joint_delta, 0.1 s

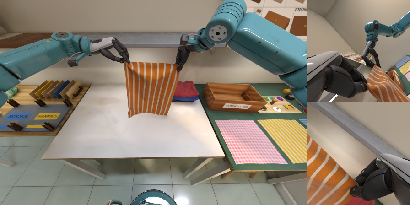R joints 100 36 -70 99 62 -78 59, 593 -110 1121, 11 18 -98, 99 10 13, 0, tips 15 39 125, 21 49 125, 5 48 126. L joints 101 40 -89 63 -11 61 99, 599 118 1146, 8 -69 -71, -9 71 -70, 0, tips 16 -43 124, 22 -51 126, 5 -47 125. Torso joints 281. Base. Head 0 46. Camera 159 0 1338, 70 0 -72, 0 -100 0

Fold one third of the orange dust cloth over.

R513482483480470506451500t504533483i498479490m500489494 L485491502482500476490501t504471485i497523489m500510494 E500499
